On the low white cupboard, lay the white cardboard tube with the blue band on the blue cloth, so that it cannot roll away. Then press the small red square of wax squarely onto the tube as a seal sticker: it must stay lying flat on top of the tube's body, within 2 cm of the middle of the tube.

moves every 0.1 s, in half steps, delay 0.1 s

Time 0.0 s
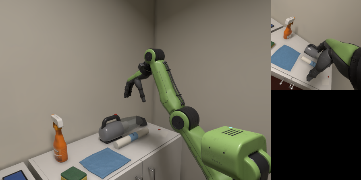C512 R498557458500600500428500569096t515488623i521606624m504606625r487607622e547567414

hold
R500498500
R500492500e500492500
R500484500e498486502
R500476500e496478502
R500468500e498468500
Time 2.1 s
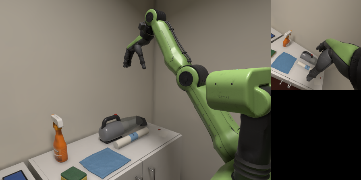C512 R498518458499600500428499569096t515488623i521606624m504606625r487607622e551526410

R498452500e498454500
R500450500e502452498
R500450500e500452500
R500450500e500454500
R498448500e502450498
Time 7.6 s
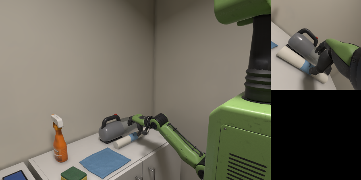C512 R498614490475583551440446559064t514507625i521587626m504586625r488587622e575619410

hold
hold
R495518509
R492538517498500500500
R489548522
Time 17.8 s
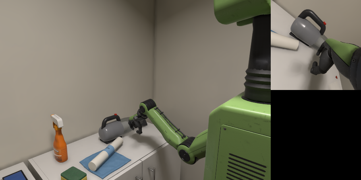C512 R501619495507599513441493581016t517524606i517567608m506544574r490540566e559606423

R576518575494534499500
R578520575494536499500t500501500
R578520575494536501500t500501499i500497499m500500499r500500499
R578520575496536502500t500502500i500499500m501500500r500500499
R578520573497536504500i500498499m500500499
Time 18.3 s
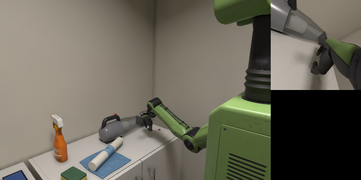C512 R521624514510599504469500595014t517526606i517566607m506543574r490540566e567599433

R575518569499534506500i500501500m500500501r500500501
R568516564499532506500r500500501
R561516555501526506500
R552512546501522508500
R541510535503518506500
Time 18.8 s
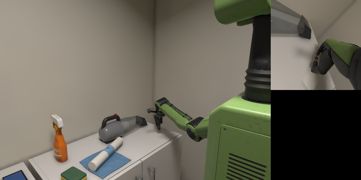C512 R537629530505600500496501600012t517528606i517567607m506543575r490540566e571590441

R529506527503512506500
R516502512
R506500503
R502500498500500500500
hold
R500502500
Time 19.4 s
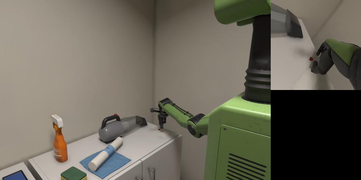C512 R542630535502600500504499600012t517528606i517567607m506543575r490540566e573587443

R492510503500498502500
R487520506
R484526504498496502500
R490526503
R494520501500498502500
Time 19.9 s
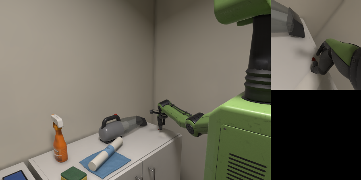C512 R541634535501600500502500600012t517528606i517567607m506543575r490540566e571585444

R498516500
hold
hold
Rt501504500i500497501
Rt501505500i500496501
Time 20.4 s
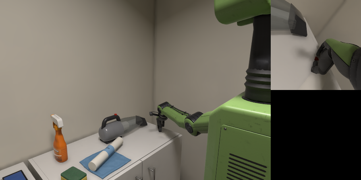C512 R540636536500600500501500600012t517528606i518566607m506543575r490540566e570585444

hold
Ri500495500
Rt500501500i501495500
Rt500501500i501495500
Rt500502500i501496500
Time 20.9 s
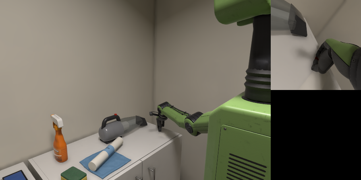C512 R540636536500600500501500600004t518533606i518560607m506543575r490540566e570585444

Rt500500499i500499499m500500499r500500499
Rt500502498i500498498m500500497r500500497
hold
Rt500503499i500497499m500500497r500500497
Rm500500497r500500497
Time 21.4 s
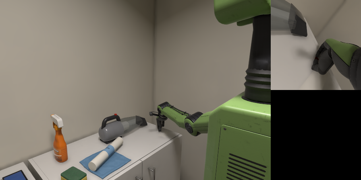C512 R540636536500600500501500600003t518533605i518559607m506543572r490540564e570585444

Rm500500497r500500497
Rm500500497r500500497
hold
Rm500500497r500501498
R502494498
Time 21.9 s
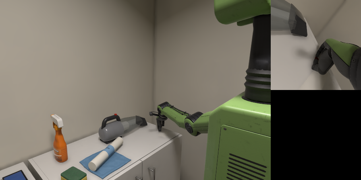C512 R540636536500600500501500600003t518534606i518559607m506544568r490540559e570585444

R500482496500500498500
R491472489500498496500m500501499r500501499
R479468478498492496500t500501500i500498500m500501500r500501500
R465470464497488494500m500500501r500500501
R454472453495484493500m500500502
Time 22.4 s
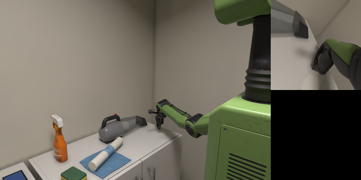C512 R537631532503600499498501600003t517534606i518559608m506544565r490542558e570586443

R444476442495478493500t500502499i500497499r500499502
R434476436495474493500
R429478428495472495500t501503499
R422474423496470497500
R422476421496468497500t501504498i501496498m500500499r500501499
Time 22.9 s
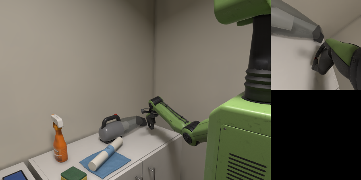C512 R522625516509600497477505597003t518534606i518558608m506544567r490541560e566593437

R420474421496468499500r500501498
R419478419496468500500m500500498
R419482417496468500500i501495498r500500498
R419490417496468502500
R419492419496468502500t500504499i500496498
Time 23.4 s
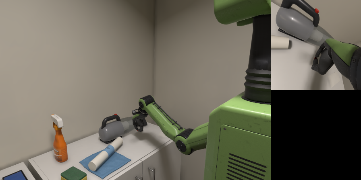C512 R502619496511599498451507587003t518534606i519558608m506544565r490542558e557599429

R419498417497468504500t500502499i500497498m500500501r500500501
R417500418499468506500m500500502r500500502
R419504415499468506500
R421502417499470508500t500503499m500500502
R426502423499472508500
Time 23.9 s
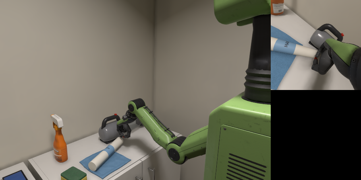C512 R482619475507600499428506569003t518533607i518558608m506544567r490542559e546602418

R431502430499474508500
R442502439499478506500
R451502448501482506500
R463502460501488506500
R474502471500492504500
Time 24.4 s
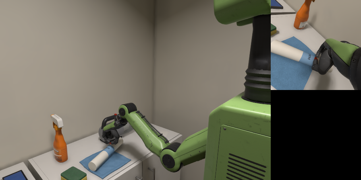C512 R467620460501600500416501554003t518533607i518558608m506544568r490542559e537603407

R486502484500496502500
R493500493
R498500498500500500500
hold
hold
R500506498500500500500
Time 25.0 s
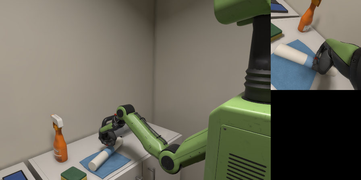C512 R464620457500600500414500551003t518533607i518558608m506544568r490542559e536603404

R500514498
R500520498
R498516500
R498512500
R500510500
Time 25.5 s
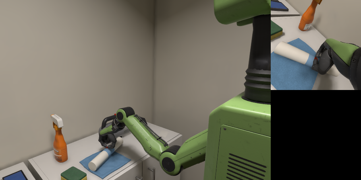C512 R464623457500600500414500551003t518533607i518558608m506544568r490542559e536604404

hold
hold
hold
Rt500502499i500498499r500500501
Rt500501500i500499500
Rt500499500i500501500r500500499
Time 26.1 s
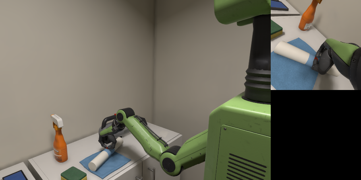C512 R464624457500600500414500551003t518533607i518558608m506544568r490542560e537605403

Rt500497500i500502500r500500499
Rt500496500i499504500
Rt500496501i499504500
Rt500499500i500504500m500500502r500499502
Ri500502500m500499504r500499504
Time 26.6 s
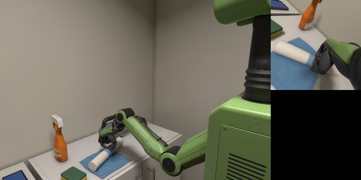C512 R464624457500600500414500551009t518529607i518562608m506544568r490542559e537605403

Rm500499505r500499505
R500492500m500500504r500499504
R500486500
R500488502503502506500r500500502
R502492502505504509500
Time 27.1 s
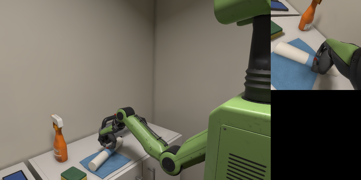C512 R464623457500600500414500551009t518530607i518564608m506544574r490540565e537604404

R504496503507504511500
R502496504507504511500m500500501
R502496504507502509500
R502498502505502507500
hold
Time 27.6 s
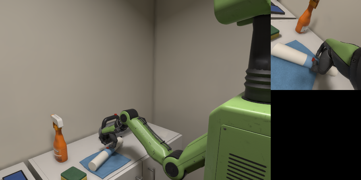C512 R464621458491599506416489554009t518530607i518564608m506544574r490540566e539608401

R500500500
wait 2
Rt500504500i500496500
Rt500505500i500495500
hold
Ri501495500
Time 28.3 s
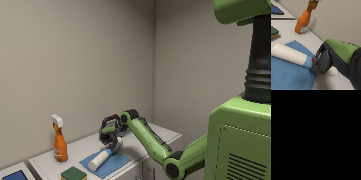C512 R464621458490599507417488554005t518533607i518561608m507544574r490540566e540609401

Rt500502500i501495500
Ri501495500
Rt500502500i501495500
Rt500503500i500496500
Rt500503500
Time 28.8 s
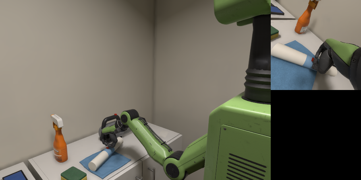C512 R464621458490599507417488554000t518536607i519554608m507544574r490540566e540609401

Rt500504500
Rt500505500
R500504498t500500499
R497508494500498502500t500502498i501496498m500500498r500500499
R497510494i501496498m500500497r500500497
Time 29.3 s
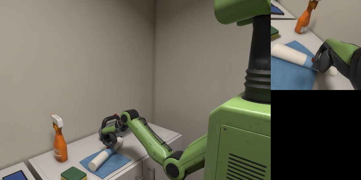C512 R464622458489599507417488554000t518540607i519552609m507544574r490540566e540609401

R500510498t501504498i501496498m500500497
R500508500500500500500t500503499i500498499m500500497r500500497
R500506502m500500497r500501497
R500506500t501505497i501495497
Rt501508496i501493496m500500497r500501498
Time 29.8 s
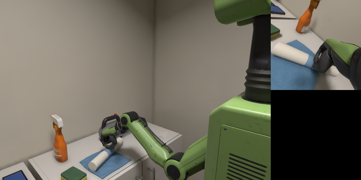C512 R464623457489599507417487553000t517540606i519551608m507544570r490541562e540609400

Rm500500497r500501497
Rm500500497
Ri500493496m500500497r500501497
R500506500
R500508502m500501498r500501498
